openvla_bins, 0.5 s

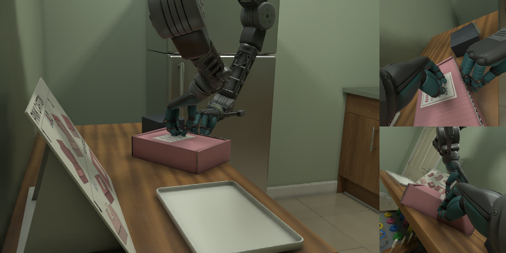R 36 41 1263, -26 87 -43, -46 -50 -74, 0, tips 15 41 124, 21 51 126, 4 50 125, -12 51 121. L -24 16 1207, -5 97 24, 87 16 -47, 7, tips 8 -38 123, 21 -59 125, 4 -60 125, -12 -61 121. Base. Camera 365, 2 -97 -23

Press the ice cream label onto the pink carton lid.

128 128 128 128 128 128 0 127 127 128 129 129 128 128 127 129 128 128 128 113 127 132 128 128 128 23 136 130 128 128 128 128 128 128 128 128 128 128 128 128 128
